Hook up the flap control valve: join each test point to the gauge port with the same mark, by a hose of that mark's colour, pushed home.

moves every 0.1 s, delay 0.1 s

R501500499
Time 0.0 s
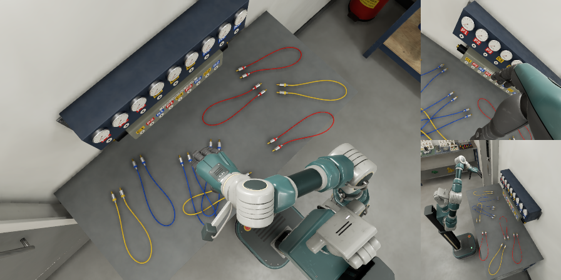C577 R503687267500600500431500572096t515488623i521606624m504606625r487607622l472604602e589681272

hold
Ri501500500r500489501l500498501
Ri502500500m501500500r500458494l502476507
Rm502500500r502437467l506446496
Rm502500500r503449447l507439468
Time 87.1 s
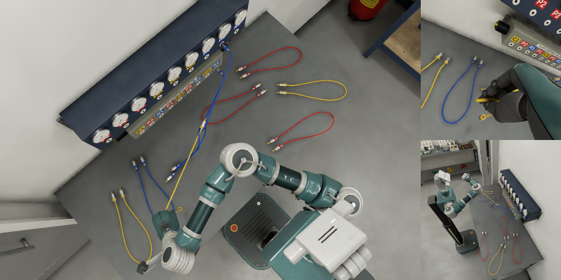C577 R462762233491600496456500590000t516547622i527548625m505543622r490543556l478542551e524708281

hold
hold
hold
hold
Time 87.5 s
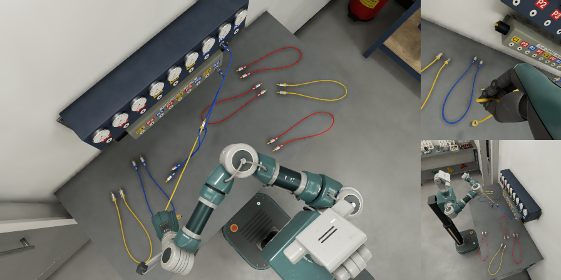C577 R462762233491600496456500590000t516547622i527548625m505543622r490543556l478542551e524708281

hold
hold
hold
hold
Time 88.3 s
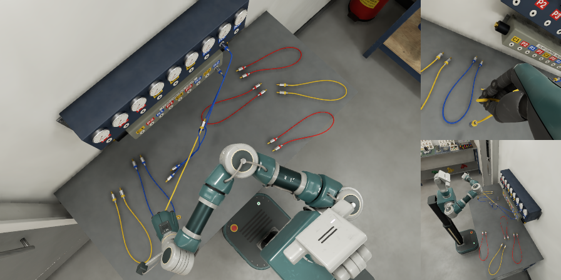C577 R462762233491600496456500590000t516547622i527548625m505543622r490543556l478542551e524708281

hold
hold
hold
hold
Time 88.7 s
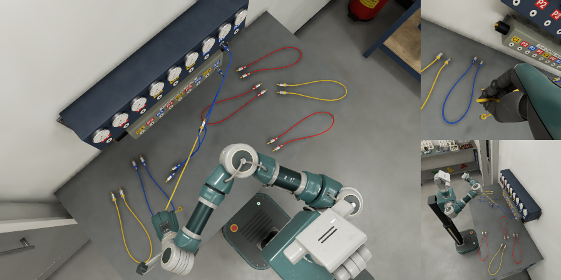C577 R462762233491600496456500590000t516547622i527548625m505543622r490543556l478542551e524708281

hold
hold
hold
hold
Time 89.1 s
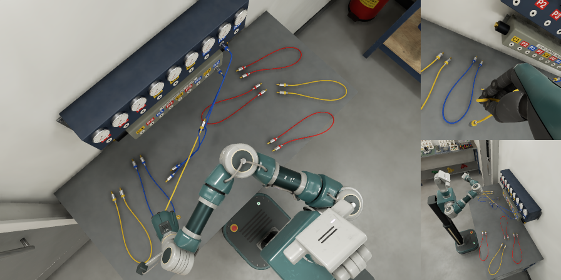C577 R462762233491600496456500590000t516547622i527548625m505543622r490543556l478542551e524708281

hold
hold
hold
hold
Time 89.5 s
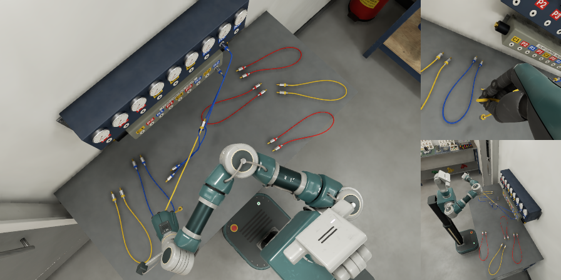C577 R462762233491600496456500590000t516547622i527548625m505543622r490543556l478542551e524708281

hold
hold
hold
hold
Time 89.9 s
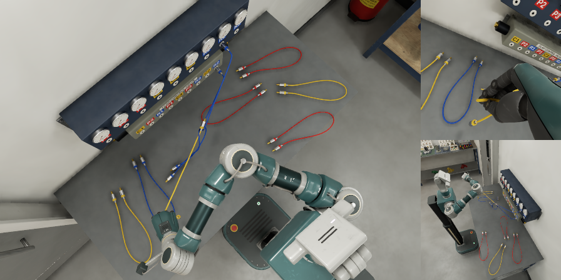C577 R462762233491600496456500590000t516547622i527548625m505543622r490543556l478542551e524708281

hold
hold
hold
hold
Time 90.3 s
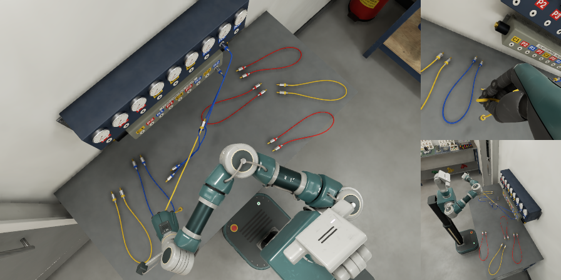C577 R462762233491600496456500590000t516547622i527548625m505543622r490543556l478542551e524708281

hold
hold
hold
hold
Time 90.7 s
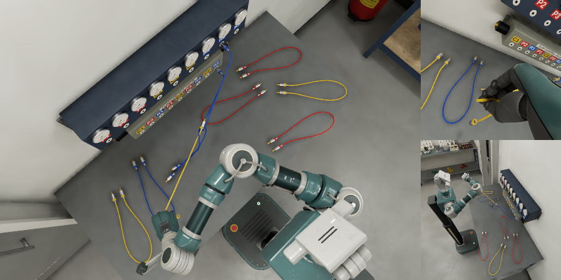C577 R462762233491600496456500590000t516547622i527548625m505543622r490543556l478542551e524708281

hold
hold
hold
hold
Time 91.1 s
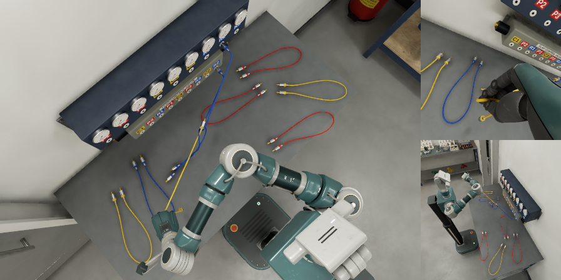C577 R462762233491600496456500590000t516547622i527548625m505543622r490543556l478542551e524708281

hold
hold
hold
hold
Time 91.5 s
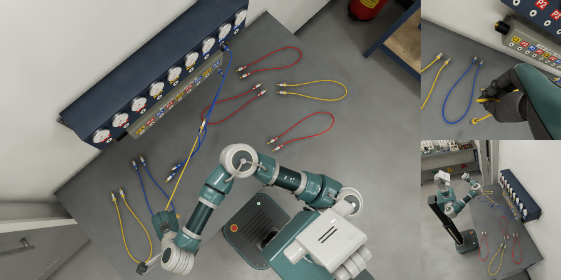C577 R462762233491600496456500590000t516547622i527548625m505543622r490543556l478542551e524708281

hold
hold
hold
hold
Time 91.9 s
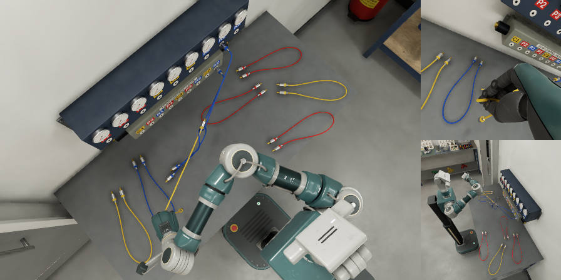C577 R462762233491600496456500590000t516547622i527548625m505543622r490543556l478542551e524708281

hold
hold
hold
hold
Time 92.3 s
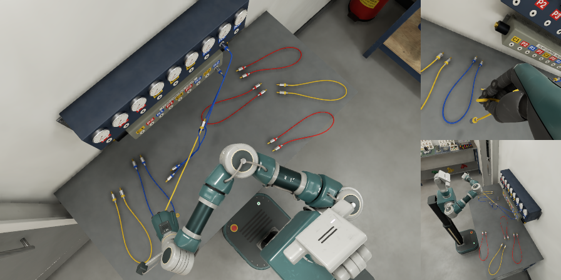C577 R462762233491600496456500590000t516547622i527548625m505543622r490543556l478542551e524708281

hold
hold
hold
hold
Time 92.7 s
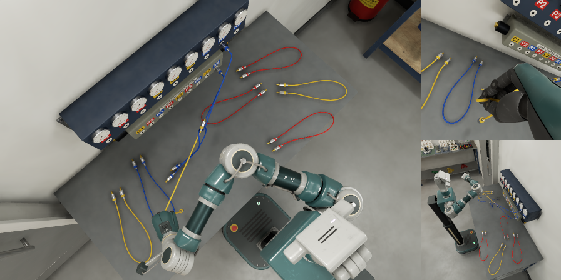C577 R462762233491600496456500590000t516547622i527548625m505543622r490543556l478542551e524708281

hold
hold
R498501494
R497502493499500500500
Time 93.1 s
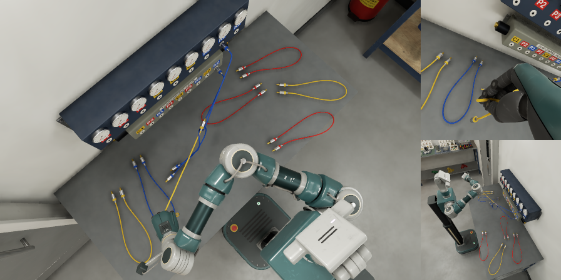C577 R462762233491600496456500590000t516547622i527548625m505543622r490543556l478542551e524708281

hold
hold
hold
hold
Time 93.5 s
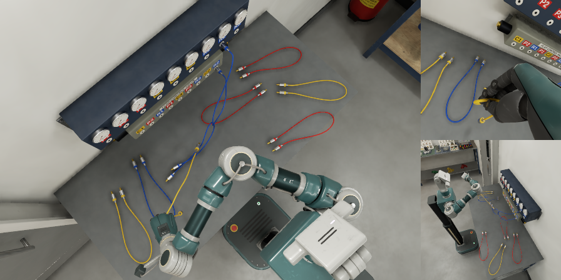C577 R461763231491599495456501590000t516547622i527548625m505543622r490543556l478542551e523708280

hold
hold
R502500500
R503500501
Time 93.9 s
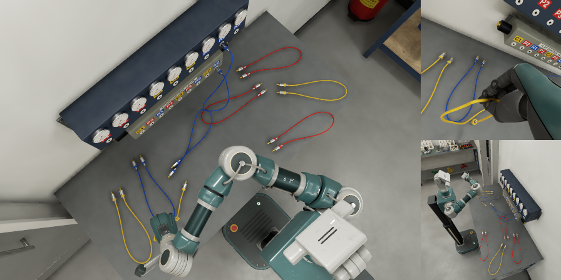C577 R461763232491599495456501590000t516547622i527548625m505543622r490543556l478542551e524708280

hold
hold
hold
hold
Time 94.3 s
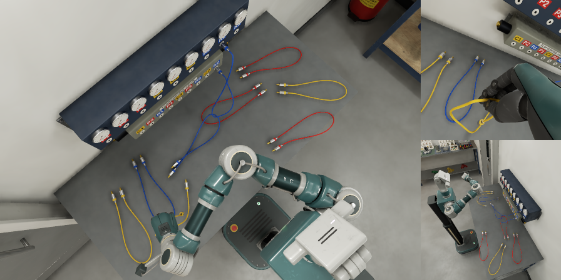C577 R461763232491599495456501590000t516547622i527548625m505543622r490543556l478542551e524708280

hold
hold
hold
hold
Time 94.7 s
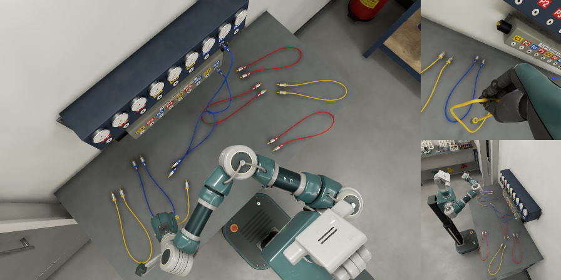C577 R461763232491599495456501590000t516547622i527548625m505543622r490543556l478542551e524708280

hold
hold
hold
hold
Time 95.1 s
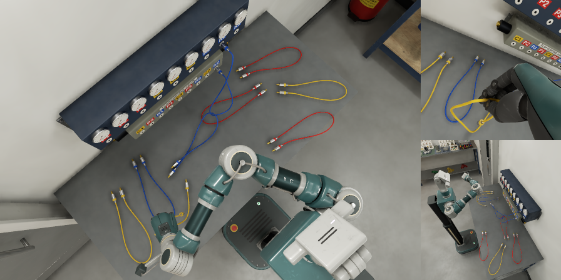C577 R461763232491599495456501590000t516547622i527548625m505543622r490543556l478542551e524708280

hold
hold
hold
hold
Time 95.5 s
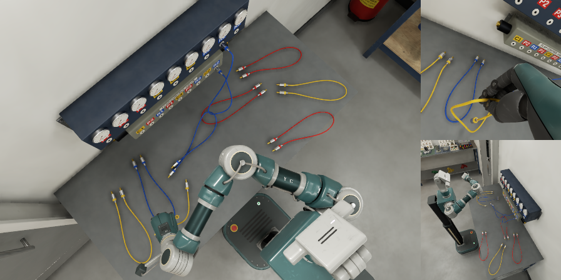C577 R461763232491599495456501590000t516547622i527548625m505543622r490543556l478542551e524708280

hold
hold
hold
hold
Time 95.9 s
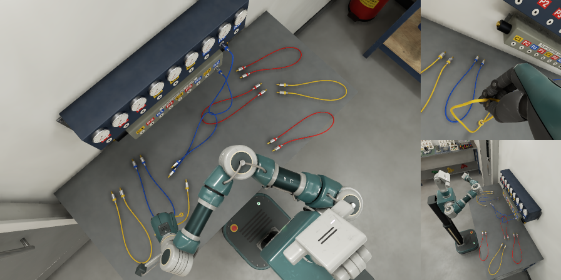C577 R461763232491599495456501590000t516547622i527548625m505543622r490543556l478542551e524708280

hold
hold
hold
hold
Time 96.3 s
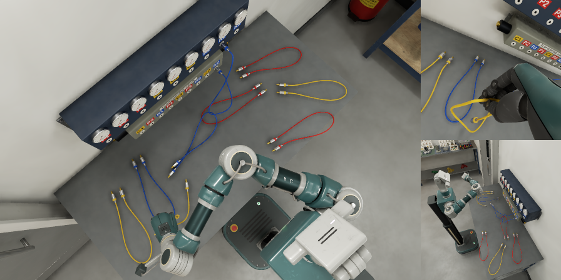C577 R461763232491599495456501590000t516547622i527548625m505543622r490543556l478542551e524708280

hold
hold
hold
hold
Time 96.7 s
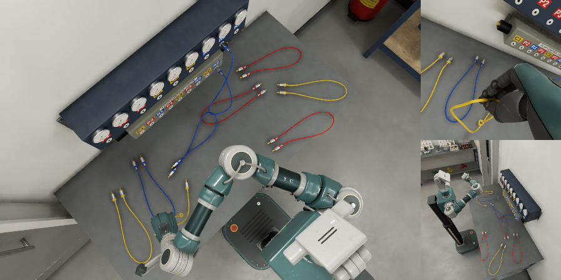C577 R461763232491599495456501590000t516547622i527548625m505543622r490543556l478542551e524708280

hold
hold
hold
hold
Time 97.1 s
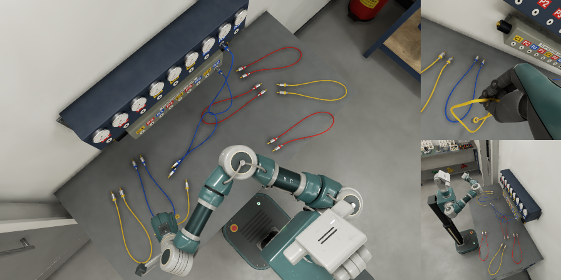C577 R461763232491599495456501590000t516547622i527548625m505543622r490543556l478542551e524708280

hold
hold
hold
hold
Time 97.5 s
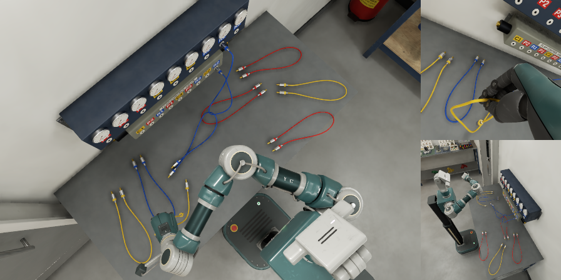C577 R461763232491599495456501590000t516547622i527548625m505543622r490543556l478542551e524708280

hold
hold
hold
hold
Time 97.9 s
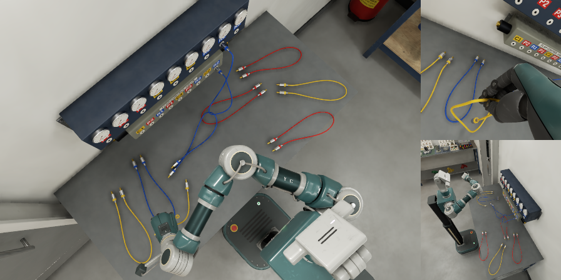C577 R461763232491599495456501590000t516547622i527548625m505543622r490543556l478542551e524708280

hold
hold
hold
hold
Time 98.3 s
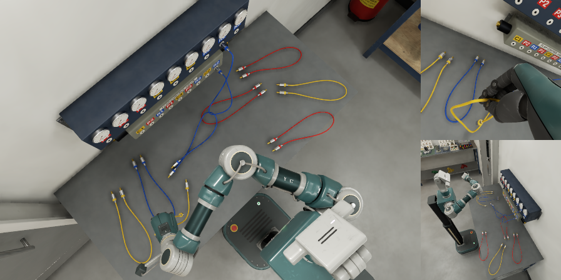C577 R461763232491599495456501590000t516547622i527548625m505543622r490543556l478542551e524708280

hold
hold
hold
hold
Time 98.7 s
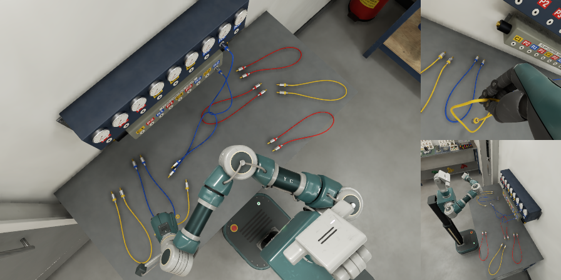C577 R461763232491599495456501590000t516547622i527548625m505543622r490543556l478542551e524708280

hold
hold
hold
hold
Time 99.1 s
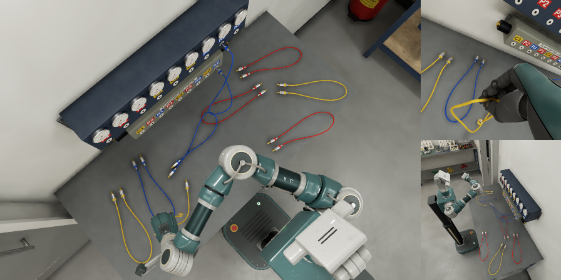C577 R461763232491599495456501590000t516547622i527548625m505543622r490543556l478542551e524708280

hold
hold
hold
hold
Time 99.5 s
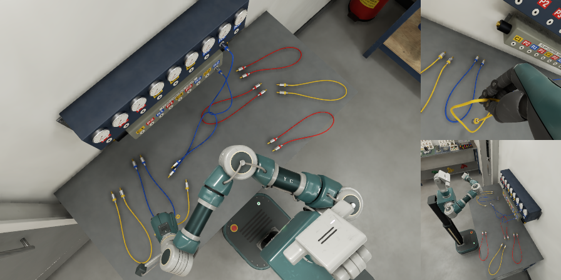C577 R461763232491599495456501590000t516547622i527548625m505543622r490543556l478542551e524708280

hold
hold
hold
hold
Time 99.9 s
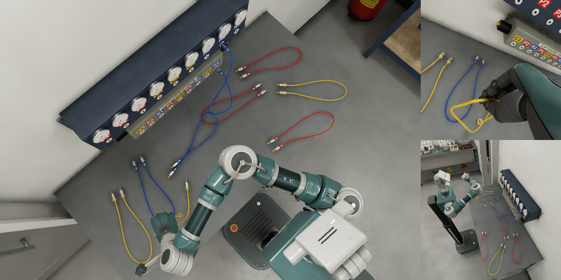C577 R461763232491599495456501590000t516547622i527548625m505543622r490543556l478542551e524708280

hold
hold
hold
hold
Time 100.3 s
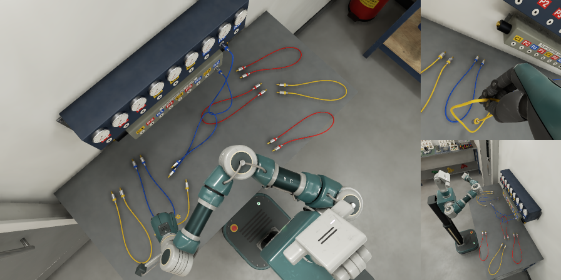C577 R461763232491599495456501590000t516547622i527548625m505543622r490543556l478542551e524708280

hold
hold
hold
hold
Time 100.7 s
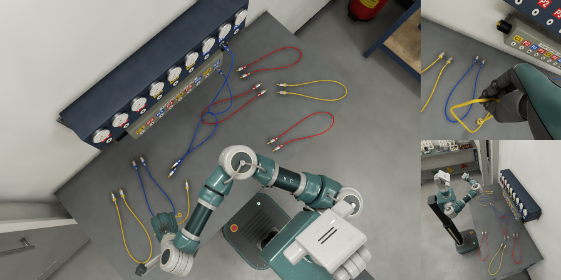C577 R461763232491599495456501590000t516547622i527548625m505543622r490543556l478542551e524708280

hold
hold
hold
hold
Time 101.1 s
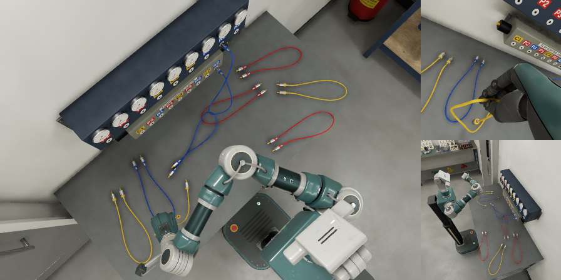C577 R461763232491599495456501590000t516547622i527548625m505543622r490543556l478542551e524708280

hold
hold
hold
hold
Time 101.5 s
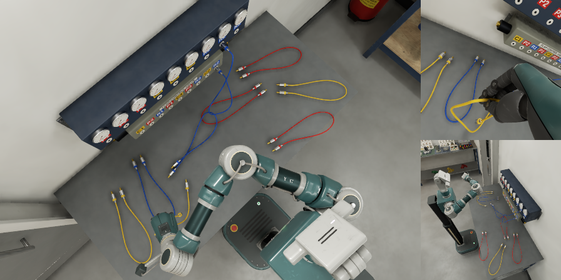C577 R461763232491599495456501590000t516547622i527548625m505543622r490543556l478542551e524708280

hold
hold
hold
hold
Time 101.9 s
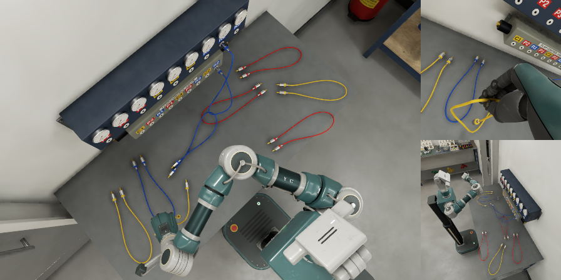C577 R461763232491599495456501590000t516547622i527548625m505543622r490543556l478542551e524708280

hold
hold
hold
hold
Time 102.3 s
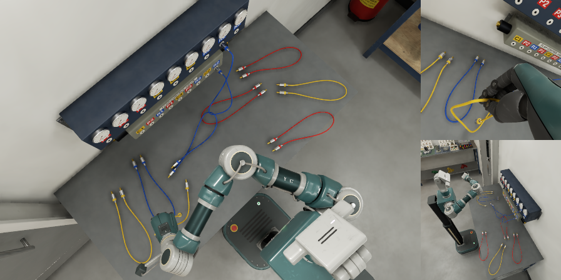C577 R461763232491599495456501590000t516547622i527548625m505543622r490543556l478542551e524708280

hold
hold
hold
hold
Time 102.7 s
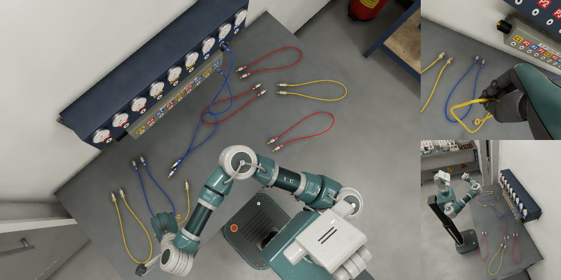C577 R461763232491599495456501590000t516547622i527548625m505543622r490543556l478542551e524708280

hold
hold
hold
hold
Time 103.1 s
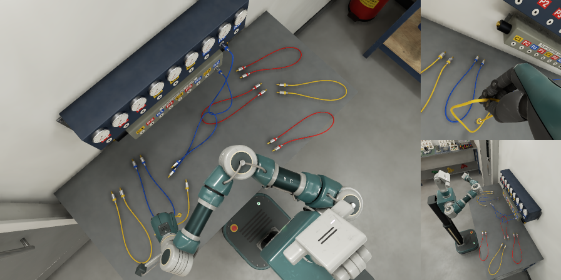C577 R461763232491599495456501590000t516547622i527548625m505543622r490543556l478542551e524708280

R508500504
R517500508
R527501514
R534503517
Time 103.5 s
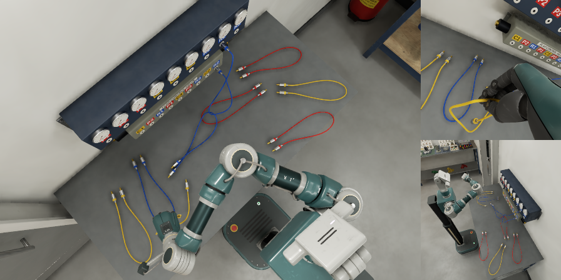C577 R464763233491599495456501590000t516547622i527548625m505543622r490543556l478542551e525708283

R537505520
R538506520
R537508520
R536510519
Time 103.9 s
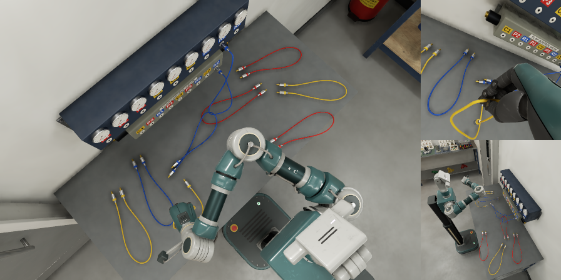C577 R478765241491599495456501590000t516547622i527548625m505543622r490543556l478542551e530707294

R534514518
R532519517
R526526514
R519532509e505521511
